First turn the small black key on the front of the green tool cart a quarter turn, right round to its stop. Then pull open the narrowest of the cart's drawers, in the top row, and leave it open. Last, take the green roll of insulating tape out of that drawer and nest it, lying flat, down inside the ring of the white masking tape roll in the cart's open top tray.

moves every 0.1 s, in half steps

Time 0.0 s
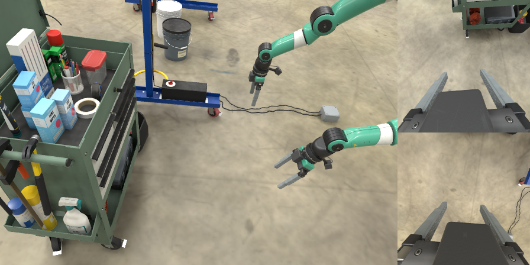C546 R581721521500600500503500600080e624617514 L591720409452588501503500600080e675640407

R500500500500500500460
R497512497501500509460
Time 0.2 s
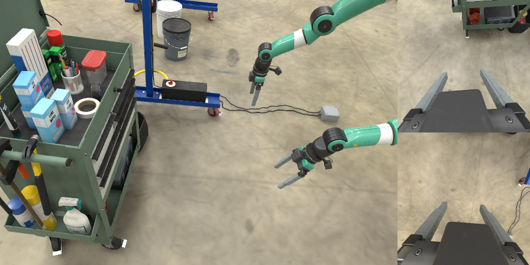C546 R581721521500600500503500600072e624617514 L591720409452588501503500600080e675640407

R492532493502500520460
R489548488503500532464
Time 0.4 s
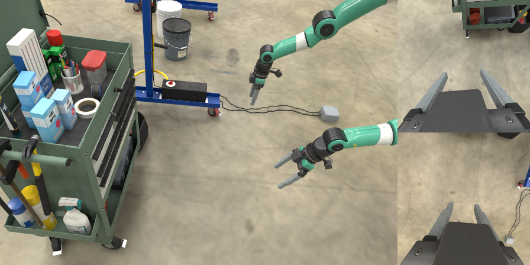C546 R580724520494600501503499600043e627620514 L591720409452588501503500600080e675640407

R486554485505500539500
R486550483505500544500
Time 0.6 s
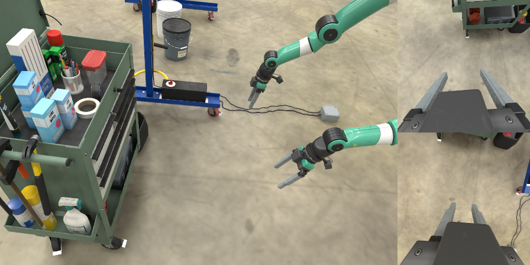C546 R579729519483598502503498600031e631624513 L591720409452588501503500600080e675640407

R489544482505500545500
R493534483502500547500
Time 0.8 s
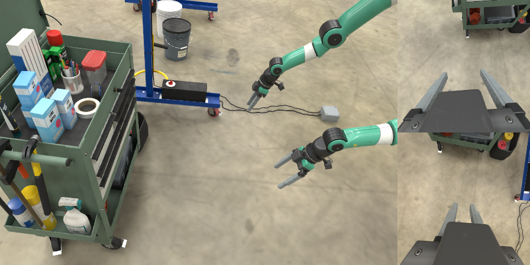C546 R578732517470595503503497600029e636627511 L591720409452588501503500600080e675640407

R499524483502500547500
R504514480500500546500
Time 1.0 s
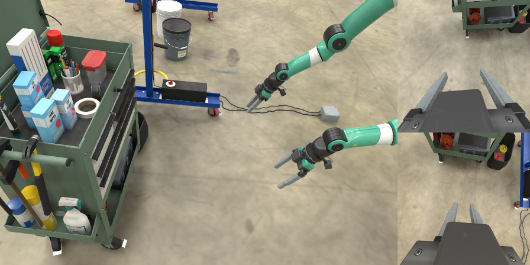C546 R578734516458591504504497600029e641630510 L591720409452588501503500600080e675640407

R510504480500498546500
R515494479500498546500
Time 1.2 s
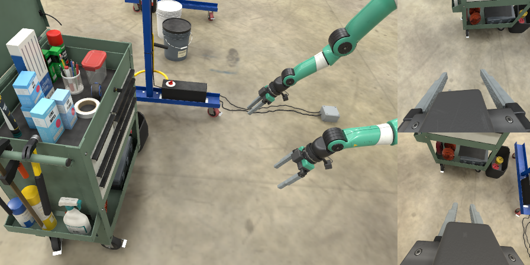C546 R579735514446584504503498600029e648633509 L591720409452588501503500600080e675640407

R520486481500498546500
R527476481500500546500
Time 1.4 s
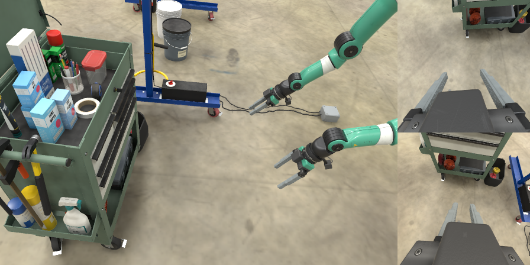C546 R580734513436576504503498600029e654636508 L591720409452588501503500600080e675640407

R531468480498500546500
R535462482497498543500
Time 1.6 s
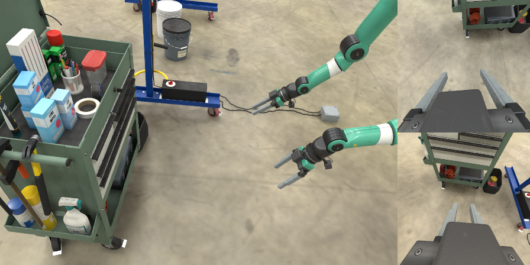C546 R583731511426567504504499600029e661638507 L591720409452588501503500600080e675640407

R537458482496498539500
R529466486497498529500
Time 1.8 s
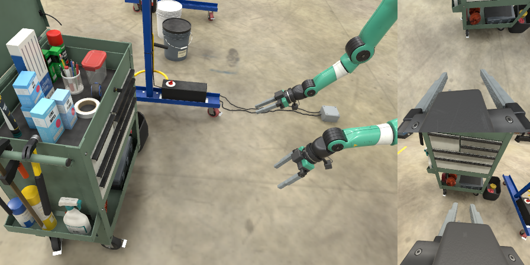C546 R586727510419559503503500600029e667639507 L591720409452588501503500600080e675640407

R518478491
hold
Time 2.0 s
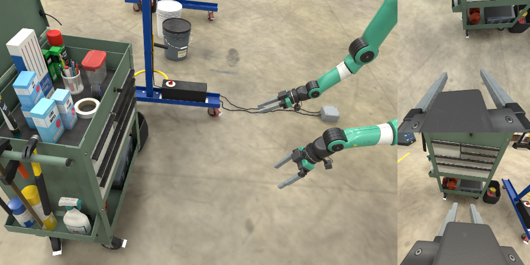C546 R588726509417555502503500600029e671639507 L591720409452588501503500600080e675640407

R500496500
hold
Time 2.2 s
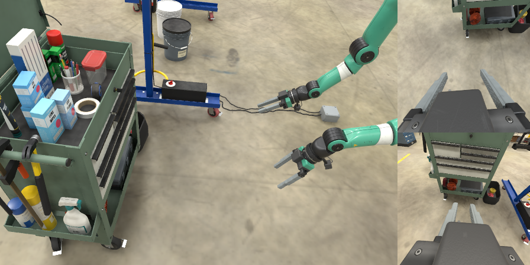C546 R588726509417555502503500600029e671639507 L591720409452588501503500600080e675640407

hold
hold
B502499501
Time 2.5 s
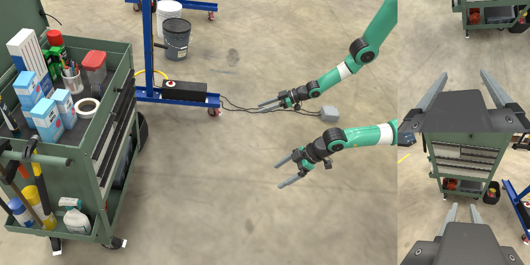C546 R588726509417555502503500600029e671639507 L591720409452588501503500600080e675640407

B508497504
B518494509
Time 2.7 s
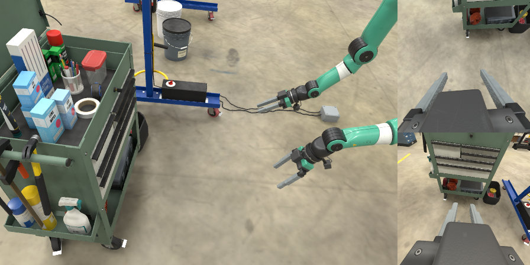C546 R586726509417555502502500600029e670639507 L589721409452588501502500600080e674640407

B527490514
B536487519
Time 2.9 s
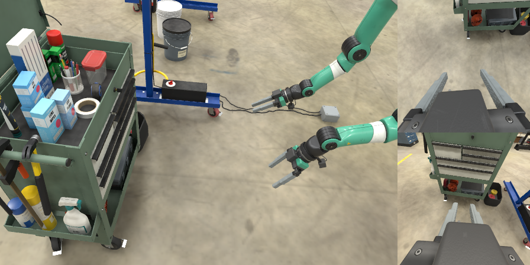C546 R578726510417555500500500600029e664639509 L584720410452588500500500600080e670640409

B543484522
B550482526
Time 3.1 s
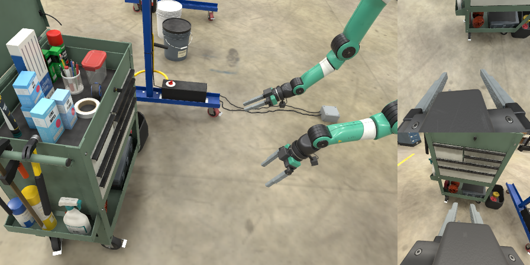C546 R568726510417555497497500600029e654639512 L577720410452588498497500600080e663640412

R498500499 B556480529
B562479532
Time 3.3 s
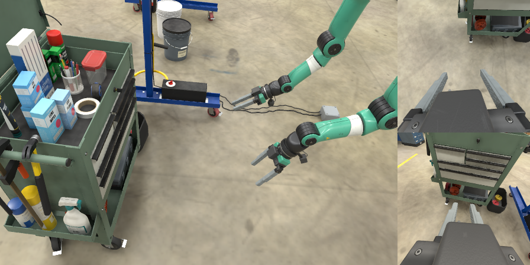C546 R554726510417555494492500600029e640639515 L567720411452588496492500600080e654640416

B566478534
B568477535
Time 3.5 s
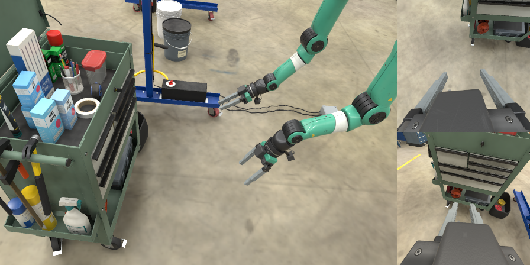C546 R537726509417555489487500599029e624639519 L556720410452588494487500599080e642640420

B569476536
B569476536
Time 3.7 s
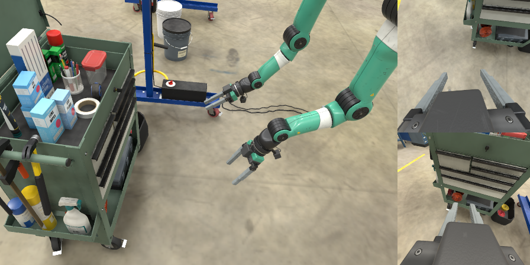C546 R521726507418555485482500598029e607639521 L544720410453588492482500598080e630640424

B569476535
B567477534
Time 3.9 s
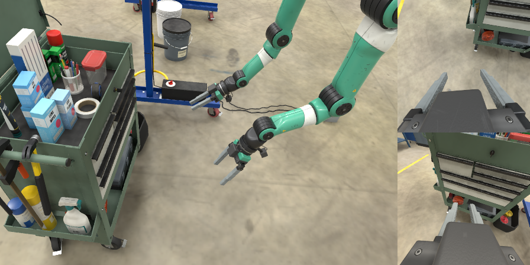C546 R504726505419555481477500597029e590639523 L533720409453588489477500597080e618640427

B563478533
B558480531
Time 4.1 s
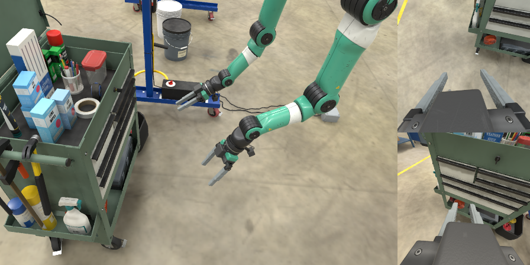C546 R489726501420555477473500596029e573639524 L522720407454588487473500596080e606640430

B552482527
B546484524
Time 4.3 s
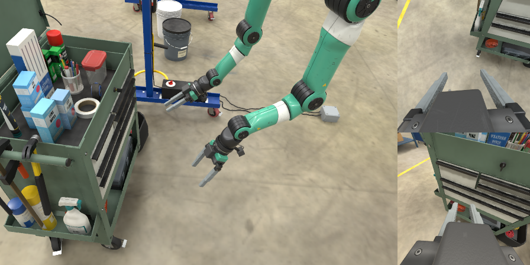C546 R477726498421555474469500595029e560639524 L514720405454588485469500595080e596640431

B539486520
B531489516
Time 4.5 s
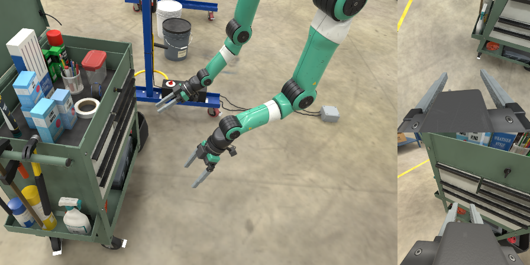C546 R469726496421555472467500594029e549639524 L508720404455588484467500594080e589640432

B522492511
B512496506
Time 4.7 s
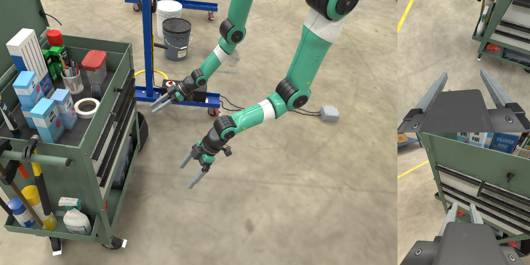C546 R464726494422555471465500594029e543639523 L504720403455588483465500594080e584640432

hold
hold
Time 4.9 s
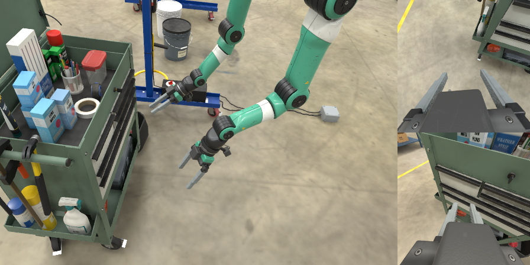C546 R464726494422555471465500594029e542639523 L504720402455588483465500594080e583640432

hold
hold
hold
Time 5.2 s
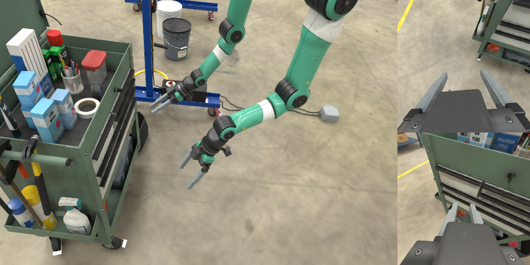C546 R464726494422555471465500594029e542639523 L504720403455588483465500594080e584640432

R500502500 L500502500
R500506500e500506500 L500506500e500506500
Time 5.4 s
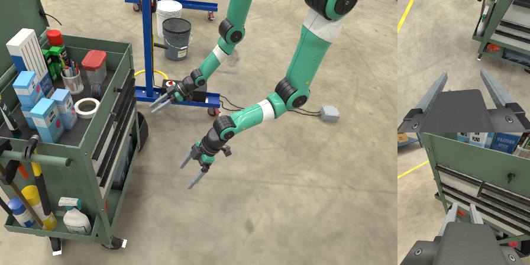C546 R464726494422555471465500594029e542639523 L504721403455588483465500594080e583640432

R500514500e500516500 L500514500e500516500
R500526500e502526501 L500526500e500526500
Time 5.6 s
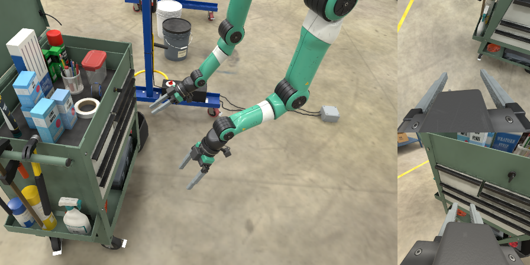C546 R464727494422555471465500594029e542640523 L504722403455588483465500594080e583640432

R500536500e502538501 L500536500e500538500
R500546500e500546500 L500546500e500546500
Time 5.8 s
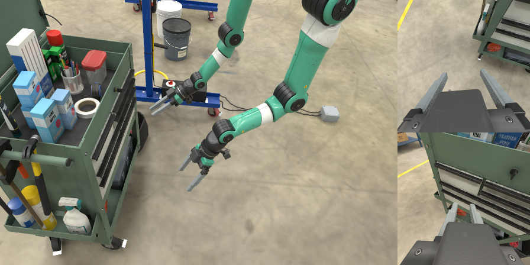C546 R464730494422555471465500594029e542643523 L504725403455588483465500594080e583643432

R500556500e490550497 L500554500e498552499
R500566500e476550490 L500564500e494554498
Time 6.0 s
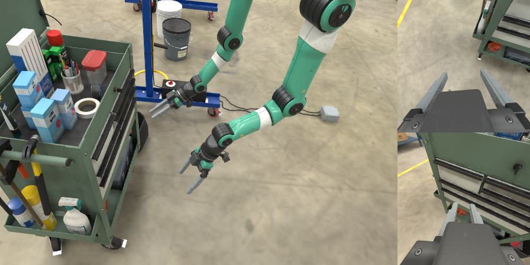C546 R464735494422555471465500594029e541647523 L504730403455588483465500594080e583647432

R500564500e478552491 L500564500e496554499
R498558499e489552496 L500558500e498554499
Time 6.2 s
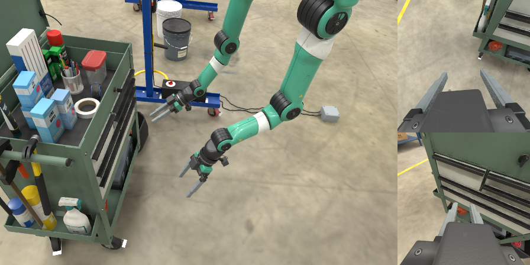C546 R464741494422555471465500594029e539651522 L504736403455588483465500594080e583652432

R500556500e492552498 L500554500e498554499
R500552500e502554501 L500552500e500554500
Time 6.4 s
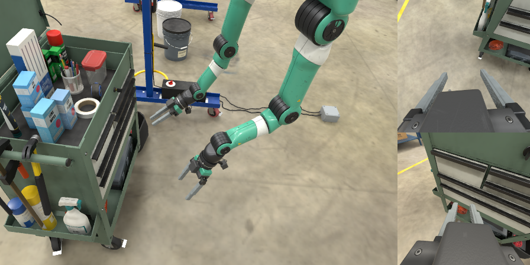C546 R464746494422555471465500594029e539656522 L504740403455588483465500594080e583657432

R500554500e500552500 L500552500e500552500
R500554500e500552500 L500554500e500552500
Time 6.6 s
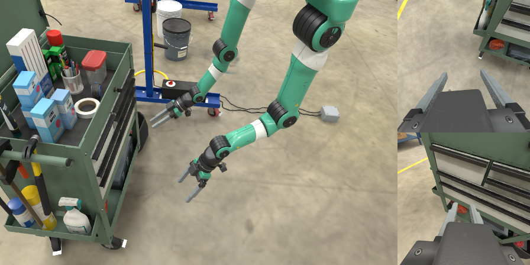C546 R464750494422555471465500594029e539660522 L504745403455588483465500594080e583661432

R500554500e502554501 L500552500e500554500
R500554500e502554501 L500554500e500554500
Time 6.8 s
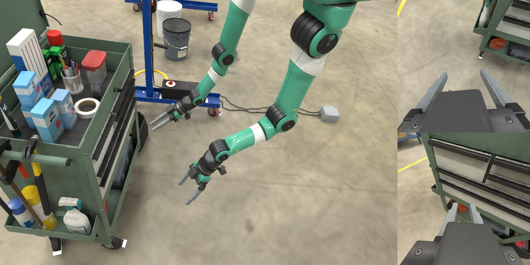C546 R464755494422555471465500594029e538665522 L504749403455588483465500594080e583666432

R500556500e498554499 L500554500e500554500
R500554500e500554500 L500554500e500554500
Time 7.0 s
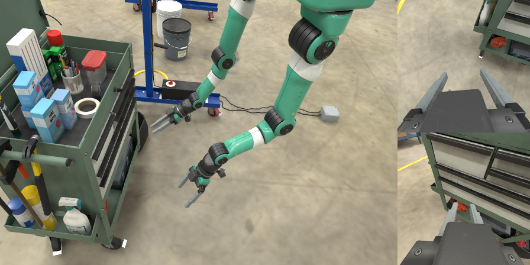C546 R464759494422555471465500594029e538670522 L504754403455588483465500594080e583670432

R498552499e504554501 L500552500e500554500
R500552500e504554501 L500552500e500554500
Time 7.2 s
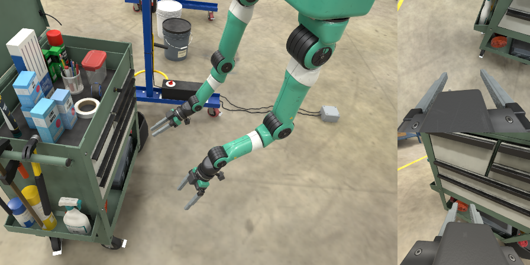C546 R464764494422555471465500594029e538674522 L504758403455588483465500594080e583675432

R502552501e504554501 L500552500e500554500
R500554500e498552499 L500554500e498552499
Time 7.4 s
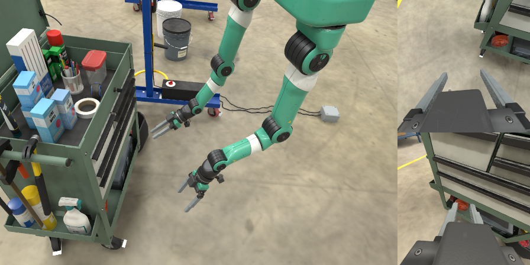C546 R464768494422555471465500594029e539679522 L504763403455588483465500594080e583679432

R500554500e494552498 L500554500e498552499
R500552500e498552499 L500552500e500552500
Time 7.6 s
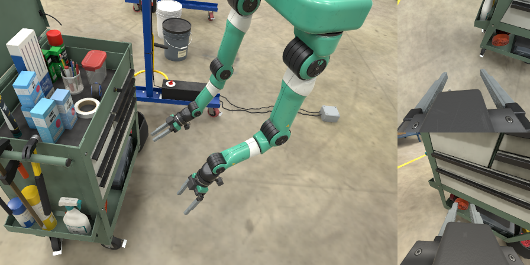C546 R464773494422555471465500594029e538683522 L504768403455588483465500594080e583684432

R500552500e500552500 L500552500e500552500
R500552500e504554501 L500552500e500552500
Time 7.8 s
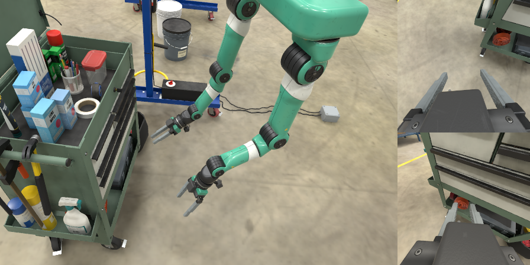C546 R464777494422555471465500594029e538688522 L504772403455588483465500594080e583688432

R500554500e498554499 L500554500e500554500
R500552500e504554501 L500552500e500554500
